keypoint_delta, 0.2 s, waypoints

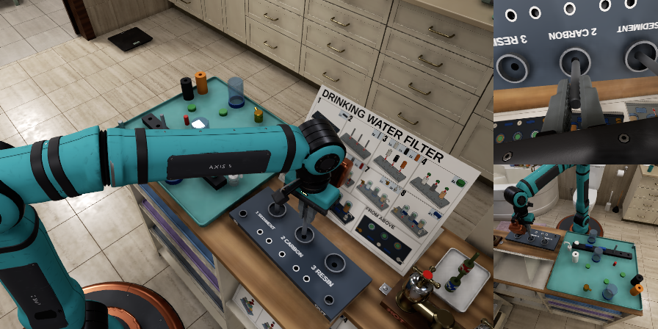R 118 714 485, 0 100 0, -73 0 69, 11. Camera 844, -2 74 67, 100 3 0

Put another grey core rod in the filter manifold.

R502509499492499508507499492
